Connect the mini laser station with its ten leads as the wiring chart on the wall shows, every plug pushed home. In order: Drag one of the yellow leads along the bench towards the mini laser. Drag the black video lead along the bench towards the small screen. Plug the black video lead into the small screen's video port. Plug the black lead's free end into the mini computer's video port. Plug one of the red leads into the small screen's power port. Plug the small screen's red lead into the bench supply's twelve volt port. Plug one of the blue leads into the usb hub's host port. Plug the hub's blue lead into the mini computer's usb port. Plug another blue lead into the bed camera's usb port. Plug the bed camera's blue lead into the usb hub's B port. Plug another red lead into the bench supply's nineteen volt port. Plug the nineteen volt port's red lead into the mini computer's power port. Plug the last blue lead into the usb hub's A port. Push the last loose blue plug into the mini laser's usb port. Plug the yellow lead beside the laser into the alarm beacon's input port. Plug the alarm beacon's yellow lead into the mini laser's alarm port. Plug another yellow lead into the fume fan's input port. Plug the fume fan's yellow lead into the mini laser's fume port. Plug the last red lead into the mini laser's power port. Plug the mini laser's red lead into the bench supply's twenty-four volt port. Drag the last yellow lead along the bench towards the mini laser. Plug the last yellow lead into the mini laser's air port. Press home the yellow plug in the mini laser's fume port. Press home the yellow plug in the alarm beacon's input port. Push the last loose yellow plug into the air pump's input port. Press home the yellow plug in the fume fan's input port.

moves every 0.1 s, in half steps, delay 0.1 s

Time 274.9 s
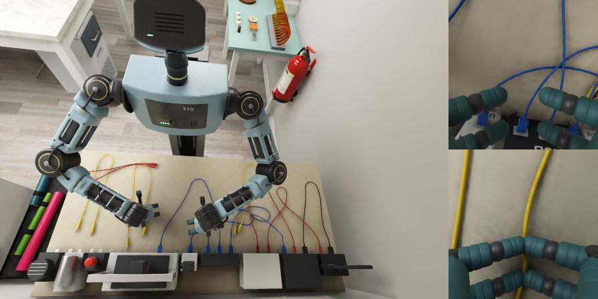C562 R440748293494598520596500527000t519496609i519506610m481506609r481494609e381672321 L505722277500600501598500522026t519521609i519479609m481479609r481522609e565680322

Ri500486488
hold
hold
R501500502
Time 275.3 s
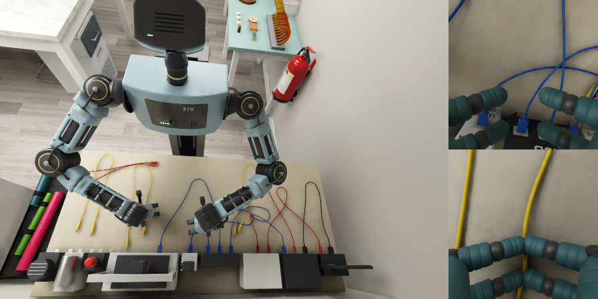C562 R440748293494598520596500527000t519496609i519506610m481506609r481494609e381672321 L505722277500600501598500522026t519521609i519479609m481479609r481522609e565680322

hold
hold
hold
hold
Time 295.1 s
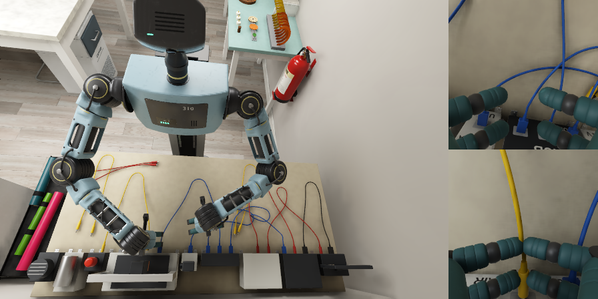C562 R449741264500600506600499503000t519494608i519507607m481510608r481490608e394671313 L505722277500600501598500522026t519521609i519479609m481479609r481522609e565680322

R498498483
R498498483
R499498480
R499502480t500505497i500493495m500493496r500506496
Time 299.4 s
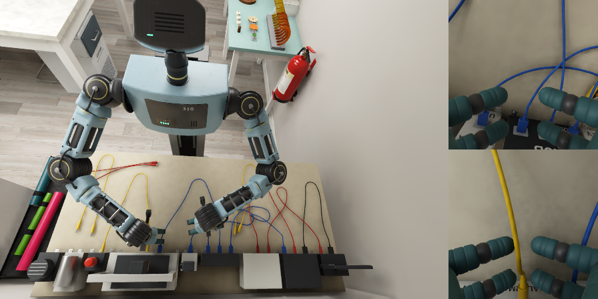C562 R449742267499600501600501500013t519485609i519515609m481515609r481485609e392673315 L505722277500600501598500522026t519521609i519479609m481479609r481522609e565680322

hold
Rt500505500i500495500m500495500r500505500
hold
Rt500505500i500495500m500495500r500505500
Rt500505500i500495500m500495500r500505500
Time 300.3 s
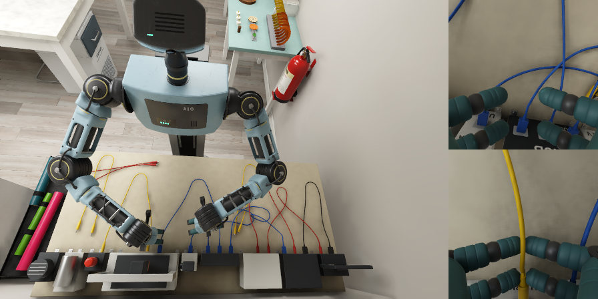C562 R449742267499600501600501500000t519494610i519507610m481510610r481489610e392673315 L505722277500600501598500522026t519521609i519479609m481479609r481522609e565680322

Rt500506499i500494499
Rt500503497i500495496m500496498r500504498
Rt500507494i500489491m500490494r500509494
Rt500510490i500484485m500486490r500514490
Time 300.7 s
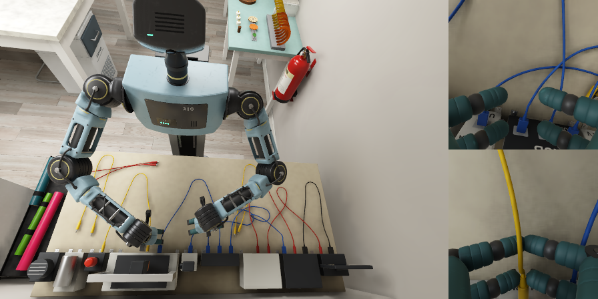C562 R449742267499600501600501500000t519495611i519507612m481509609r481490609e392673315 L505722277500600501598500522026t519521609i519479609m481479609r481522609e565680322

Ri500484485m500486489r500514489
hold
Rr500513490
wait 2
R500498496
R500498491
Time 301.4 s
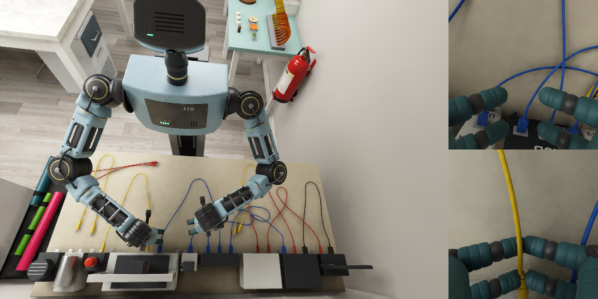C562 R449742267499600501600501500000t519496609i519506610m481508608r481492608e392673315 L505722277500600501598500522026t519521609i519479609m481479609r481522609e565680322

R500498487
R499498485
R499498480
R498498479
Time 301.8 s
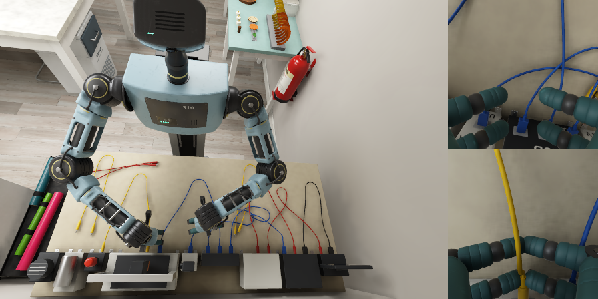C562 R450742266499600500600501500000t519496609i519506610m481508608r481492608e393673314 L505722277500600501598500521026t519521609i519479609m481479609r481522609e565680322

R499496480
hold
R498496487
hold
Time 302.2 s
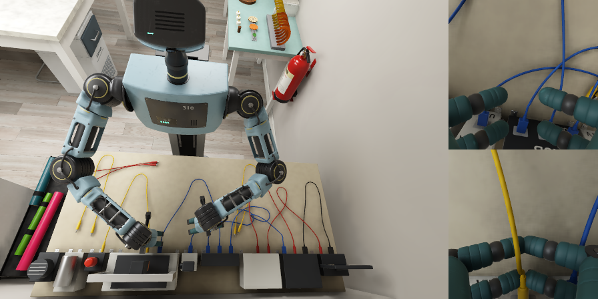C562 R450742265499600500600501500000t519496609i519506610m481508608r481492608e394673314 L505722277500600501598500521026t519521609i519479609m481479609r481522609e565679322

hold
R498496496i500485487m500488490
R499496503t500503495i500492491m500494494r500507494
R500496504t500491499i500506497m500506499r500495499
R499496503t500484500i500516499m500514501r500486501
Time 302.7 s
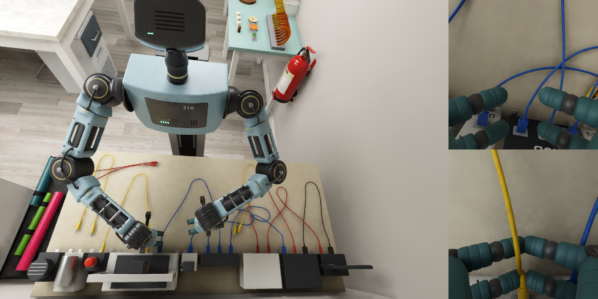C562 R449742265499600500600501500000t519495609i519506609m481508608r481492608e393673314 L505722277500600501598500522026t519521609i519479609m481479609r481522609e565679322

R496496502t500484501i500517501m500515501r500485501
R495496503t500488501i500513501m500512501r500487501
R495498504m500506500r500494500
Rr500499500
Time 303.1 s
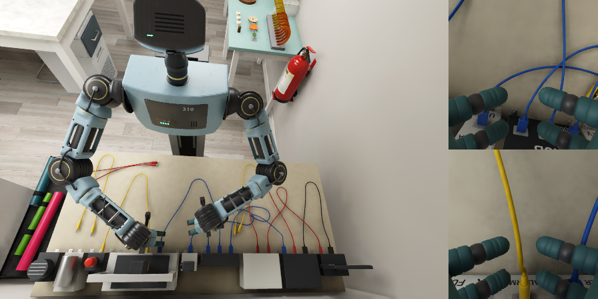C562 R449742265500600500600500500025t519479609i519520609m481521609r481478609e392672314 L505722277500600501598500522026t519521609i519479609m481479609r481522609e565680322

hold
hold
R499498503m500499500
R500498504
hold
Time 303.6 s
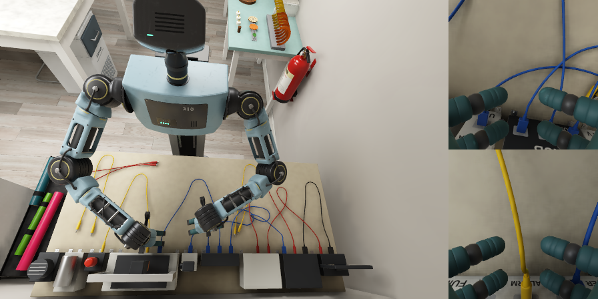C562 R449742265499600501600501500030t519477609i519523609m481523609r481477609e392673315 L505722277500600501598500522026t519521609i519479609m481479609r481522609e565680322

R500494504
R499464507
R492430511
R456416519500502500500
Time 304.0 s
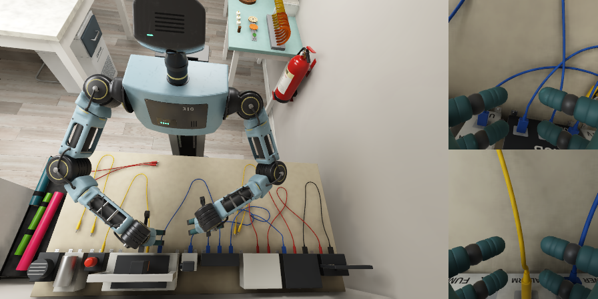C562 R449737266500600500600500500030t519477609i519523609m481523609r481477609e390671315 L505722277500600501598500522026t519521609i519479609m481479609r481522609e565680322

R414424529
R375450532502504499500
R354476534e397464566
R345494533502504499500e402462577
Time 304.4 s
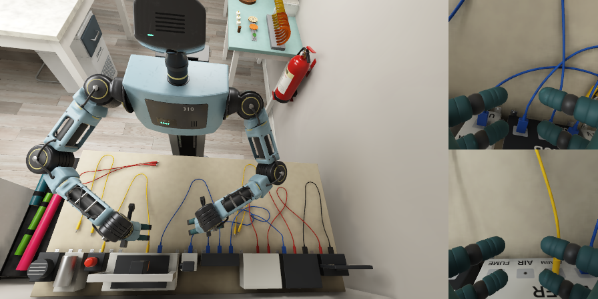C562 R430727271500600500600500498030t519477609i519523609m481523609r481477609e374665323 L505722277500600501598500522026t519521609i519479609m481479609r481522609e565680322

R342500533
R342502533501504502500
R344502532501504502500
R347502533
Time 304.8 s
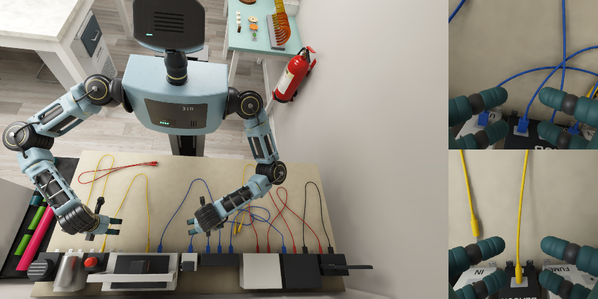C562 R406727275501600500600499496030t519477609i519523609m481523609r481477609e362660334 L505722277500600501598500522026t519521609i519479609m481479609r481522609e565679322

R350500531500504500500
R367500529
R393500523
R434500515
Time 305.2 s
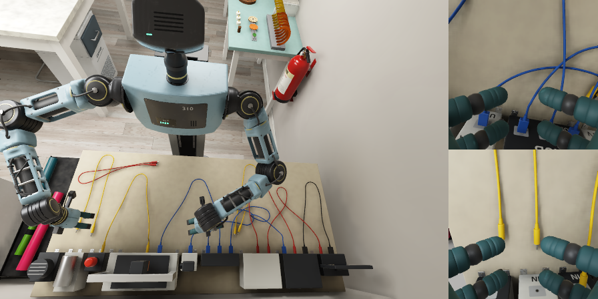C562 R379727280501600500600499494030t519477609i519523609m481523609r481477609e352651350 L505722277500600501598500522026t519521609i519479609m481479609r481522609e565679322

hold
R493498504
hold
hold
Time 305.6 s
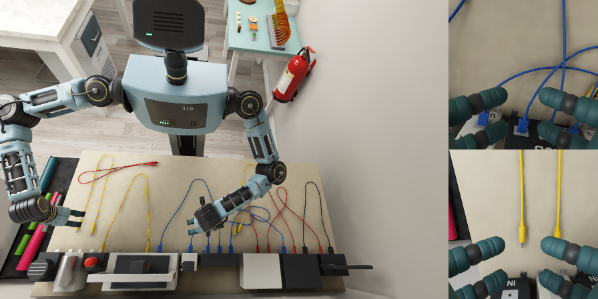C562 R375728281501600500600499494030t519477609i519523609m481523609r481477609e352650351 L505722277500600501598500522026t519521609i519479609m481479609r481522609e565679322

hold
hold
hold
R504498500
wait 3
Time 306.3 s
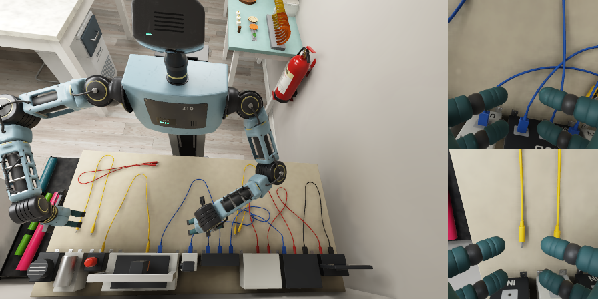C562 R375728281501600500600499494030t519477609i519523609m481523609r481477609e352650351 L505722277500600501598500522026t519521609i519479609m481479609r481522609e565679322

R501526511501502502500t500505500i500495500m500495500r500505500
R500556518499504503500t500503498i500496498m500496498r500504498
R500586522t500504500i500496500m500496500r500504500
R501598520498504501500t500503499i500495498m500495498r500505498
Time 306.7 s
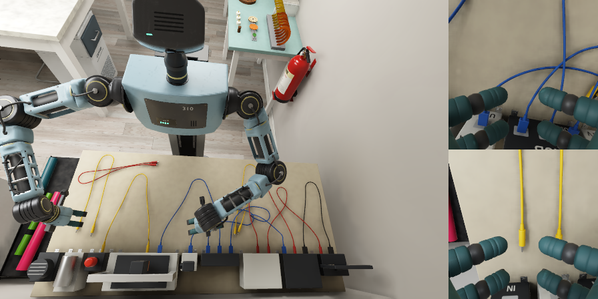C562 R375732282500600501600500493024t519480609i519520609m481520609r481480609e352652351 L505722277500600501598500522026t519521609i519479609m481479609r481522609e565679322

R501590515t500502501i500499501m500499501r500501501
R502572508t500503498i500495498m500495498r500505498
R503542505t500500501i500501501m500501501r500499501
R502518504
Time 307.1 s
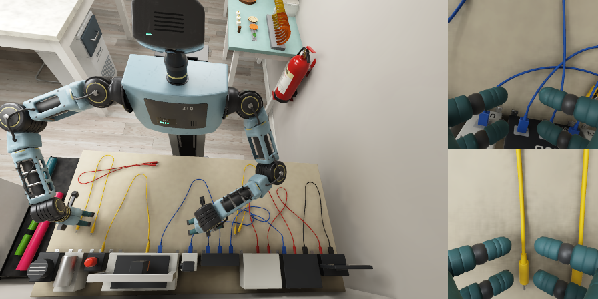C562 R375748284500600500600500491018t519483609i519517608m481517608r481483608e354657349 L505722277500600501598500522026t519521609i519479609m481479609r481522609e565679322

Rt500499501
hold
Rt500499501
Rt500498501i500502501m500501501r500498501
R501502502m500502501
R501504502i500502502m500502502
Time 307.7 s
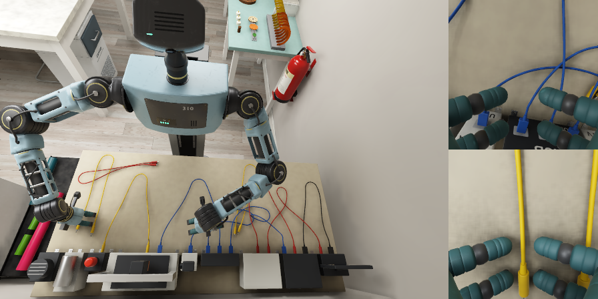C562 R375750285500600500600500491019t519482608i519517608m481517608r481482608e354658349 L505722277500600501598500522026t519521609i519479609m481479609r481522609e565679322

Rt500498502r500498502
Ri500502502
Rm500502502
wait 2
Rt500504501i500496501m500496501r500504501
hold
Rt500505500i500495500m500495500r500505500
Rt500505500i500495500m500495500r500505500
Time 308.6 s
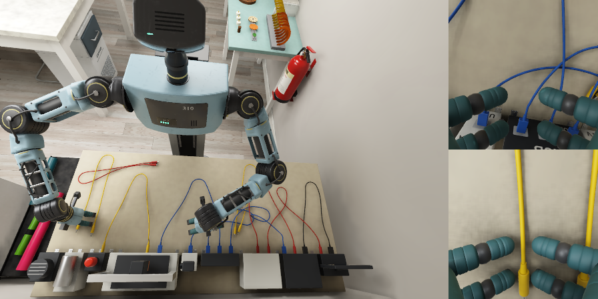C562 R375750285499600500600501491013t519486609i519514609m481514609r481485609e354658349 L505722277500600501598500522026t519521609i519479609m481479609r481522609e565679322

Rt500505500i500495500m500495500r500505500
Rt500504501i500496501m500496501r500505501
Rt500504501i500496501m500501501r500499501
R502506504t500505500i500496500
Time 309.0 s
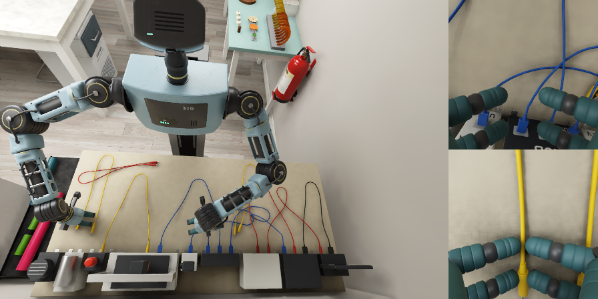C562 R375750284499600499600500491002t519491609i519509609m481511609r481489609e354658349 L505722277500600501598500522026t519521609i519479609m481479609r481522609e565679322

Rt500505500i500495500
Rt500503500i500497500r500499500
R501506502t500502499i500496498m500496498r500505498
Rt500504496i500493495m500491495r500509495
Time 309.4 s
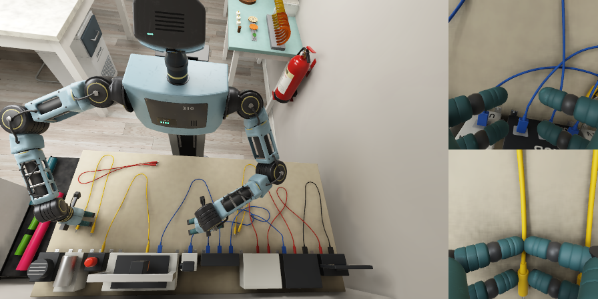C562 R375750284500600500600500491000t519494609i519508609m481512609r481488609e354658349 L505722277500600501598500522026t519521609i519479609m481479609r481522609e565679322

R501504502t500506494i500490492m500489492r500512492
R501504502t500506495m500490493r500510493
hold
Ri500491494
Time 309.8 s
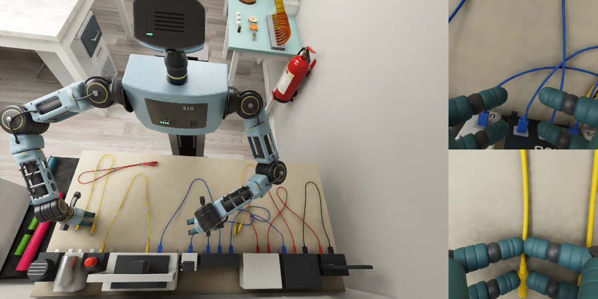C562 R375750284500600500600500491000t519494608i519507608m481510608r481490608e354658349 L505722277500600501598500522026t519521609i519479609m481479609r481522609e565679322

Rm500491494
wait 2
R501464502
R499428498
R484398481500492500500
R468398462497486499500
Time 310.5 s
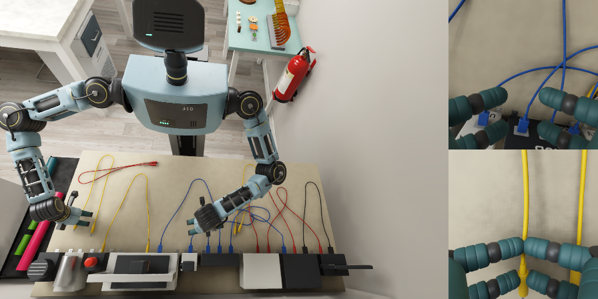C562 R374743284500600500600500492000t519494608i519507608m481510608r481490608e353656350 L505722277500600501598500522026t519521609i519479609m481479609r481522609e565679322

R461446439497486499500
R464504426
R476542434500496500500
R488548452
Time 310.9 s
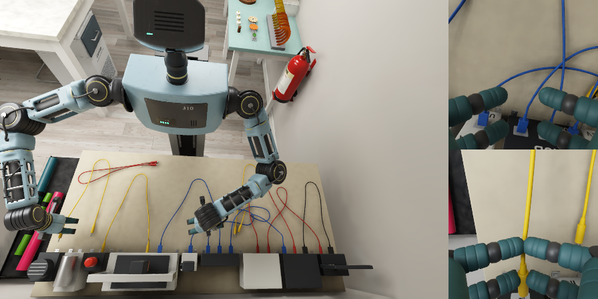C562 R368736273501600499600499499000t519494608i519507608m481510608r481490608e354655347 L505722277500600501598500522026t519521609i519479609m481479609r481522609e565679322

R498532477
R501514493
hold
hold
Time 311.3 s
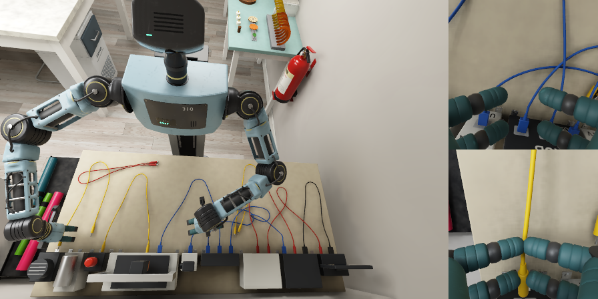C562 R367741269500600499600500499000t519494608i519507608m481510608r481490608e358660341 L505722277500600501598500522026t519521609i519479609m481479609r481522609e565679322

hold
hold
hold
hold
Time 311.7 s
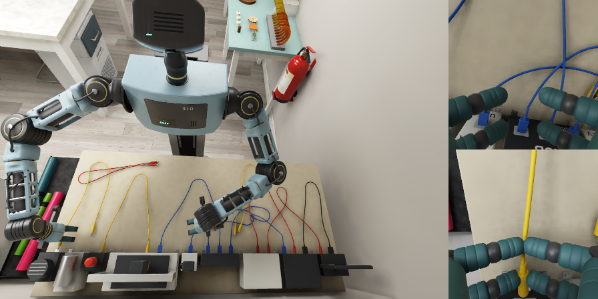C562 R367741268500600499600500499000t519494608i519507608m481510608r481490608e358660341 L505722277500600501598500522026t519521609i519479609m481479609r481522609e565679322

R503498501
R505498496500498500500
R505498491
R504498489498498501500
R501498488
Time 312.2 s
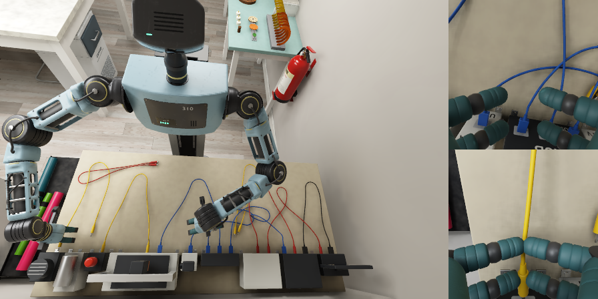C562 R367741267500600499600500500000t519494608i519507608m481510608r481490608e358660340 L505722277500600501598500522026t519521609i519479609m481479609r481522609e565679322

R501498488
R501498488
R504498489
R503498488
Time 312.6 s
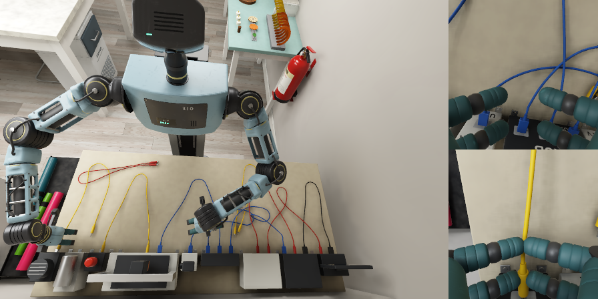C562 R367741265500600498600500500000t519494608i519507608m481510608r481490608e359661339 L505722277500600501598500521026t519521609i519479609m481479609r481522609e565679322

R502498486
R501498484
R503498483
R502498481
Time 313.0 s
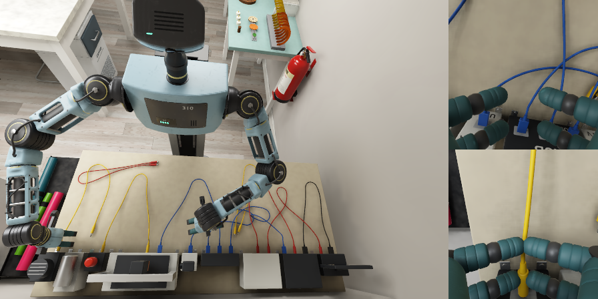C562 R367741264500600498600500500000t519494608i519507608m481510608r481490608e361662337 L505722277500600501598500521026t519521609i519479609m481479609r481522609e565679322

R502500499
R503500501
R502500504
hold
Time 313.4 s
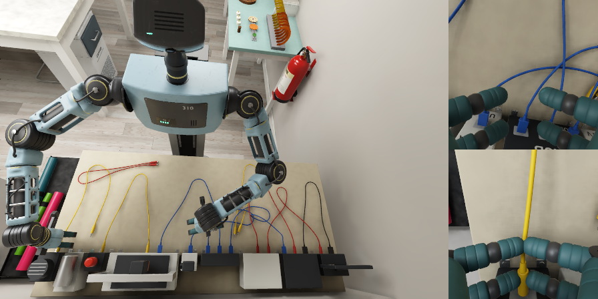C562 R367742263500600497600500500000t519494608i519507608m481510608r481490608e361662337 L505722277500600501598500522026t519521609i519479609m481479609r481522609e565679322

hold
hold
hold
R504498498
R503498496
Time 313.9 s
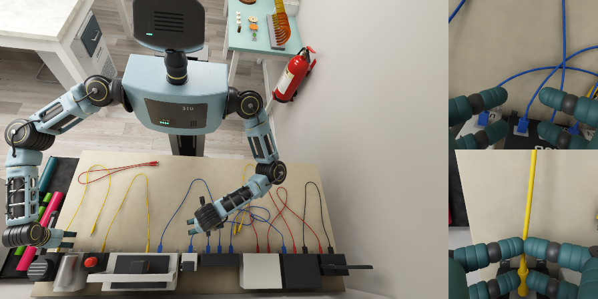C562 R367741263500600498600500500000t519494608i519507608m481510608r481490608e361662337 L505722277500600501598500522026t519521609i519479609m481479609r481522609e565679322

R504498494
R503498492t500504498i500493496m500493496r500507496
R502498490t500502499i500496498m500496498r500504498
Ri500497499m500497499r500503499
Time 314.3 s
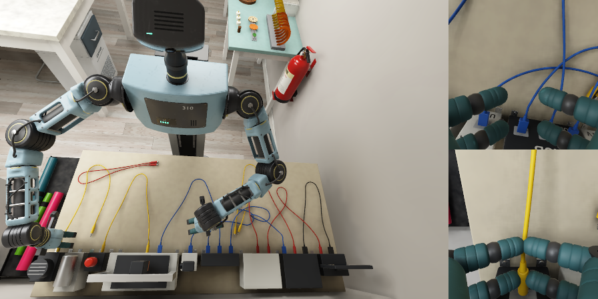C562 R367741263500600498600500500000t519494608i519507608m481510608r481490608e361662337 L505722277500600501598500521026t519521609i519479609m481479609r481522609e565679322

Ri500496498m500496498r500504498
Rt500503498i500495497r500505497
R503500496m500495497
Rt500504497i500494496m500494496r500506496
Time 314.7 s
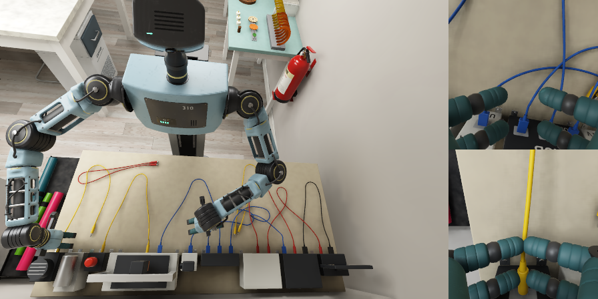C562 R367741263500600498600500500000t519494609i519507609m481510608r481489609e361662336 L505722277500600501598500521026t519521609i519479609m481479609r481522609e565679322

R504500498t500502498i500496497m500496497r500505497
R504500503t500496500i500502499m500501499r500500499
R503500505t500490500i500509500m500506500r500494500
Rt500489501i500511501m500508501r500493501
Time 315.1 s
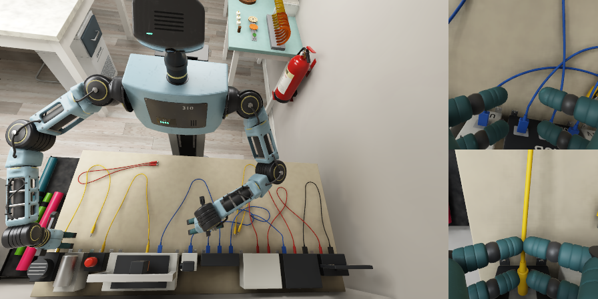C562 R367741263500600497600500500003t519490609i519509608m481512608r481488608e361662337 L505722277500600501598500522026t519521609i519479609m481479609r481522609e565679322

R502482508i500509501m500508502r500493501
R501454511m500504501
R518430523t500499500r500498500
R544420536502500499500
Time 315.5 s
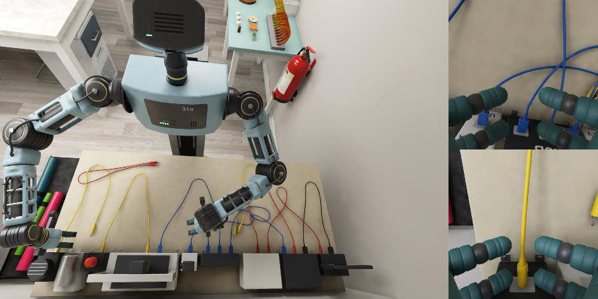C562 R367737263500600498600500500019t519482609i519518609m481518609r481482609e360661338 L505722277500600501598500522026t519521609i519479609m481479609r481522609e565679322

R574436551504498500500
R596462560
R601486560504500500500
R590498552
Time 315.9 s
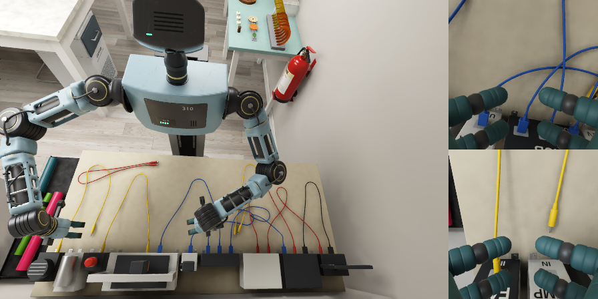C562 R380727272499600499600501501020t519482609i519518609m481518609r481482609e356656343 L505722277500600501598500522026t519521609i519479609m481479609r481522609e565679322

R563500538504500498500
R535500521
hold
hold
